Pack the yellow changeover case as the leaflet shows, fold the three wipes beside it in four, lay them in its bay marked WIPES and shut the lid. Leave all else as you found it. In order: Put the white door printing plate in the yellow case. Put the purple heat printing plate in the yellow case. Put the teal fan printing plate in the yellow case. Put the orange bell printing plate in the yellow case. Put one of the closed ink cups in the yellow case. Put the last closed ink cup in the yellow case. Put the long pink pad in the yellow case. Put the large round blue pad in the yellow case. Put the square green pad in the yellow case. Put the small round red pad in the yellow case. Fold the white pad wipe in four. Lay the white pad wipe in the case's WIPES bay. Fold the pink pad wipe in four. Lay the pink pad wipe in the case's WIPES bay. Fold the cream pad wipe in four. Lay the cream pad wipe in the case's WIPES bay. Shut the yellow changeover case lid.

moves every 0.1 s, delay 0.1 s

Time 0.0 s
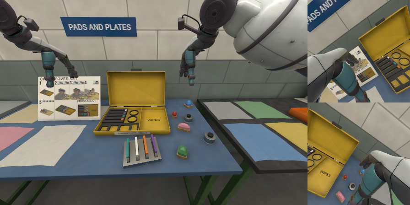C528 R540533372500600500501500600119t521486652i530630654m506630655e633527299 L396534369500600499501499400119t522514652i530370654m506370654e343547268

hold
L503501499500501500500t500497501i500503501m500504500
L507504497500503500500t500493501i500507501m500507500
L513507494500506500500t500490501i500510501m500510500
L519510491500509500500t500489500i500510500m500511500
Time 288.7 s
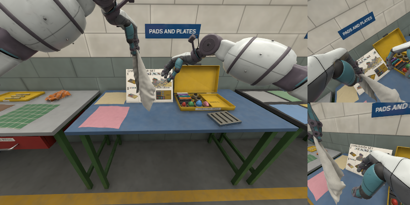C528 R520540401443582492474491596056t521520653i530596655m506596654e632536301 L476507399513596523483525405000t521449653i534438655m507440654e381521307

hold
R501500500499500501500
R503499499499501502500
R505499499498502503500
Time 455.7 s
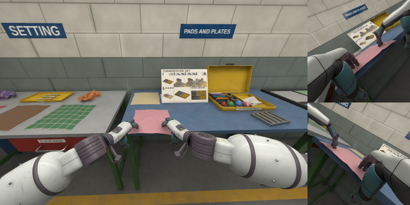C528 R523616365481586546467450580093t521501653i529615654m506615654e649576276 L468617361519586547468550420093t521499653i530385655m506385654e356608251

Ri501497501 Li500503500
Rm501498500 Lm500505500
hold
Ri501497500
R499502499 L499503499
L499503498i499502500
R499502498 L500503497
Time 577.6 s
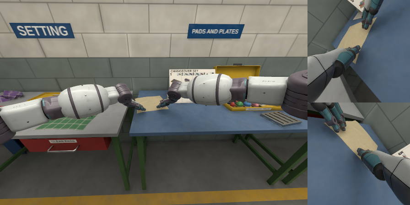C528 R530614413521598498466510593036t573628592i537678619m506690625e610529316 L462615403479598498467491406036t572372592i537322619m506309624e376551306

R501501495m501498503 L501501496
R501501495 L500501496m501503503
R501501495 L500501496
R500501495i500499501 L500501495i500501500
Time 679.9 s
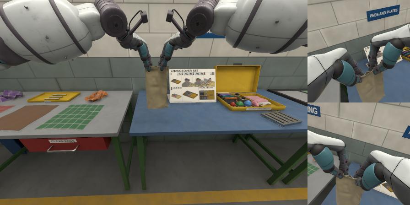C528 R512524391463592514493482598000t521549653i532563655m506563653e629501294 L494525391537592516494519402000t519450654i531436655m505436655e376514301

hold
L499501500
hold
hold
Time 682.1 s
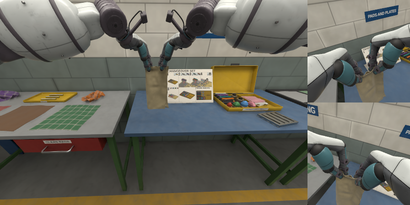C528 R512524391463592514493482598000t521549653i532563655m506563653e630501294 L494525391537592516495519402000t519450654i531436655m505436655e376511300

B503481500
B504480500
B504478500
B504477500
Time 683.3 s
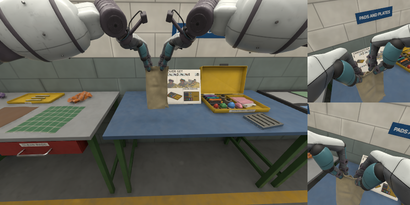C528 R512524391463592514493482598000t521549653i532563655m506563653e629501294 L494525391537592516495519402000t519450654i531436655m505436655e375511300

B506466500
B506465500
B506465500
B506464500
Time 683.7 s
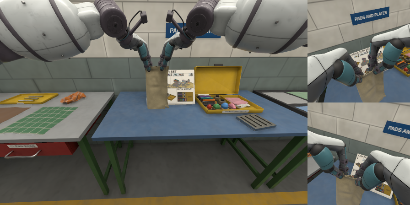C528 R512524391463592514493482598000t521549653i532563655m506563653e631501294 L494525391537592516495519402000t519450654i531436655m505436655e377511300

B507463500
B507462500
B507461500
B507460500
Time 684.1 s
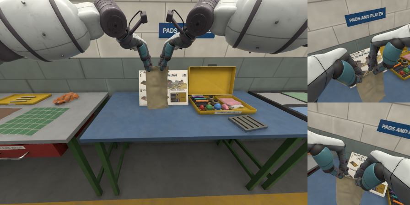C528 R512524391463592514493482598000t521549653i532563655m506563653e629501294 L494525391537592516495519402000t519450654i531436655m505436655e375511300

B507460500
B507460500
B507459500
B507458500
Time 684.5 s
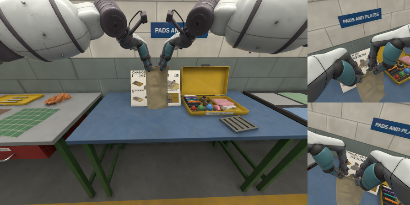C528 R512524391463592514493482598000t521549653i532563655m506563653e631501295 L494525391537592516494519402000t519450654i531436655m505436655e378511300

B507458500
B507458500
B508458500
B508458500
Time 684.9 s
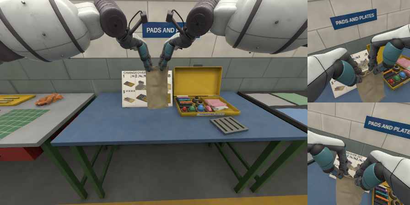C528 R512524391463592514493482598000t521549653i532563655m506563653e631501295 L494525391537592516494519402000t519450654i531436655m505436655e377511300

B508458500
B507458500
B507458500
B507458500
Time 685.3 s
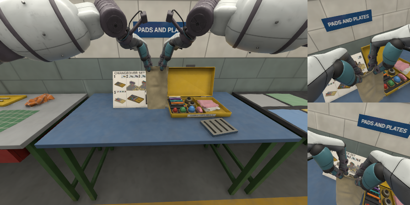C528 R512524391463592514493482598000t521549653i532563655m506563653e629501294 L494525391537592516494519402000t519450654i531436655m505436655e375511299

B507458500
B507458500
B508459500
B508459500
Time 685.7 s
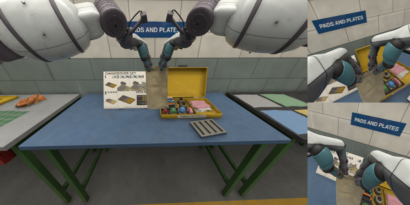C528 R512524391463592514493482598000t521549653i532563655m506563653e631501295 L494525391537592516494519402000t519450654i531436655m505436655e377511300

B507459500
B507460500
B507461500
B507461500
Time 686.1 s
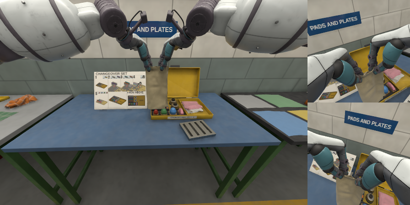C528 R512524391463592514493482598000t521549653i532563655m506563653e631501295 L494525391537592516494519402000t519450654i531436655m505436655e377511300

B507461500
B506462500
B506463500
B506464500
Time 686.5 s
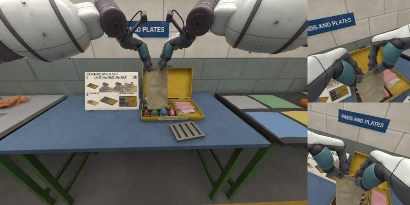C528 R512524391463592514493482598000t521549653i532563655m506563653e629501294 L494525391537592516495519402000t519450654i531436655m505436655e375511299

B506465500
B506467500
B506467500
B506468500
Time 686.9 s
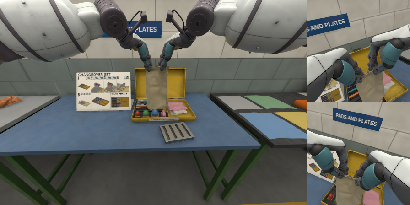C528 R512524391463592514493482598000t521549653i532563655m506563653e629501294 L494525391537592516494519402000t519450654i531436655m505436655e375511300

B506469500
B505470499
B505471500
B505473500
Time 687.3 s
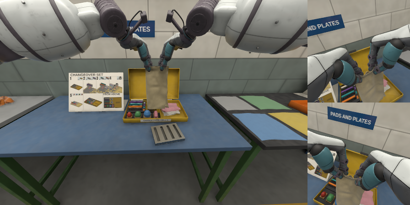C528 R512524391463592514493482598000t521549653i532563655m506563653e629501294 L494525391537592516494519402000t519450654i531436655m505436655e375511299

B505474500
B504475500
B504477500
B504478500
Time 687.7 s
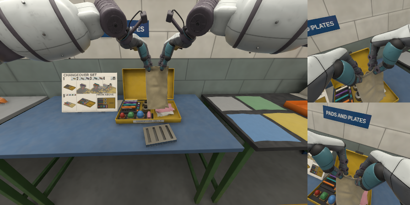C528 R512524391463592514493482598000t521549653i532563655m506563653e629501294 L494525391537592516495519402000t519450654i531436655m505436655e375511299

B504479500
B503481500
B503483500
B503484500
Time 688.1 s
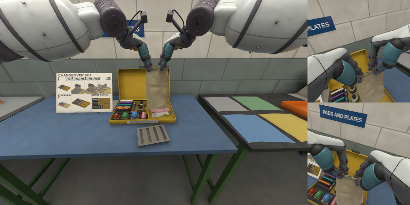C528 R512524391463592514493482598000t521549653i532563655m506563653e629501294 L494525391537592516494519402000t519450654i531436655m505436655e376511300

B503485500
B502487500
B502488500
B502490500
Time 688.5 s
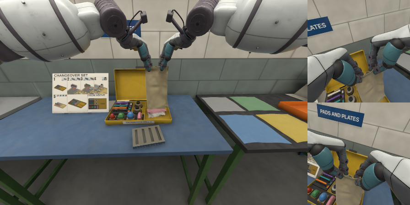C528 R512524391463592514493482598000t521549653i532563655m506563653e628501294 L494525391537592516494519402000t519450654i531436655m505436655e375511299

B501492500
B501493500
B501495500
B501497500
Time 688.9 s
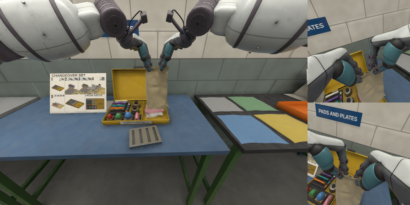C528 R512524391463592514493482598000t521549653i532563655m506563653e629501294 L494525391537592516494519402000t519450654i531436655m505436655e375511300

B500498500
hold
hold
hold
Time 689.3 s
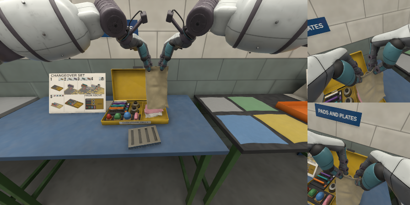C528 R512524391463592514493482598000t521549653i532563655m506563653e629501294 L494525391537592516494519402000t519450654i531436655m505436655e375511300

hold
hold
R500500500 L500500500
hold
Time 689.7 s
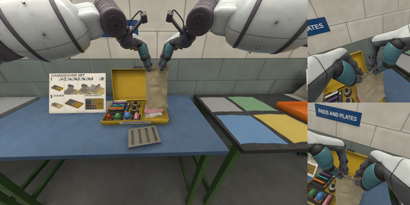C528 R512524391463592514493482598000t521549653i532563655m506563653e629501294 L494525391537592516495519402000t519450654i531436655m505436655e375511300

hold
hold
hold
hold
hold
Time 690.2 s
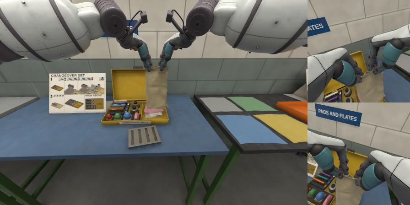C528 R512524391463592514493482598000t521549653i532563655m506563653e629501294 L494525391537592516494519402000t519450654i531436655m505436655e375511300

hold
R500501500 L499501500
R499503500 L499503500
R498507500 L498507500
R497511500501500500500 L496511500
R496514501 L495514501501500500500
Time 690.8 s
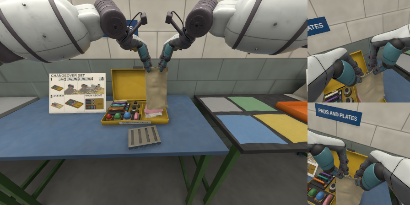C528 R511526391463592514493482598000t521549653i532563655m506563653e629501295 L494526391537592516494519402000t519450654i531436655m505436655e375512300

R495516501501500500500 L495516501
R495517500501500500500 L494517501501500500500
R495517500501500500500e500504502 L494517500e493507496
R495517501501500500500e499503502 L494517500501500500500e492507496
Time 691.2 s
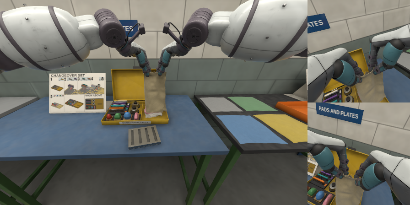C528 R510532391463592516493480598000t521549653i532563655m506563653e629504296 L491533391537591517495520402000t519450654i531436655m505436655e372516299

R495516501501500500500 L494517501501500500500e494508497
R496518502501500500500 L495518503e495508498
R498517504 L497517505
R499516506 L499516506
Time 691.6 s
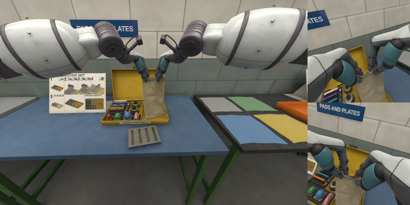C528 R507540392463591517493479597000t521549653i532563655m506563653e628506297 L489540392537591518495521402000t519450654i531436655m505436655e370519298

R500515508 L500515507
R500514510501500500500 L500514509501500500500
R501514512 L500514511
R501515513 L500515514
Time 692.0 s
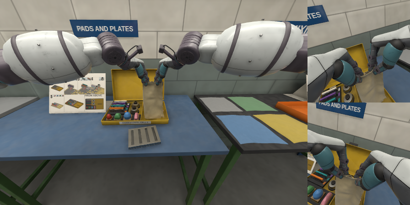C528 R507546395463591518493478597000t521549653i532563655m506563653e627510299 L489547395537591518494522403000t519450654i531436655m505436655e370522298

R500515515e496505505 L500516516
R500515517 L500515517501500500500e505504505
R500515516501500500500 L499515516
R501514516 L499514516
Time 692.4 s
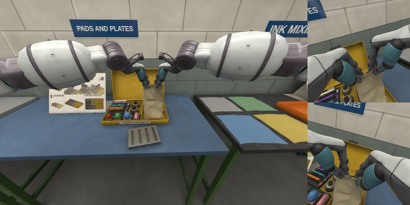C528 R507552402463591518492478597000t521549653i532563655m506563653e625512302 L489553401537591519494522403000t519450654i531436655m505436655e372525301

R501514516 L500515516501500500500
R501515517 L500515517
R501516517501500500500 L500515517
R500514517e494506506 L500515517501500500500
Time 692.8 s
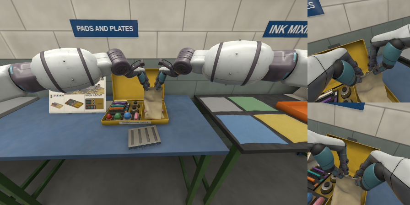C528 R507559409463591519492477597000t521549653i532563655m506563653e622517306 L489560409537591519494523403000t519450654i531436655m505436655e375529304

R500514516e493504506 L500514517
R501514516501501500500 L500514516
R501515516 L500515516
R501514516501500500500 L500514516501500500500e505505504
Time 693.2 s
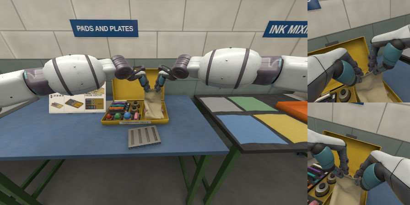C528 R507565416463591519493476597000t521549653i532563655m506563653e620519308 L489566416537591520494524403000t519450654i531436655m505436655e378532306

R500513515501500500500 L500513515
R500511513 L500511513
R501509511 L500509511501499500500
R500507507501500500500 L499507508
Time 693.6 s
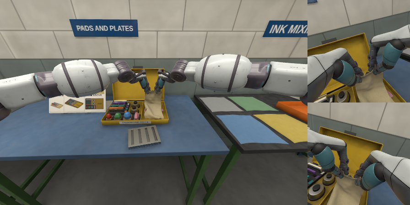C528 R507570422463591520493476597000t521549653i532563655m506563653e617522311 L489571422537591520494524403000t519450654i531436655m505436655e380534309

R500504505 L500504504
hold
hold
hold
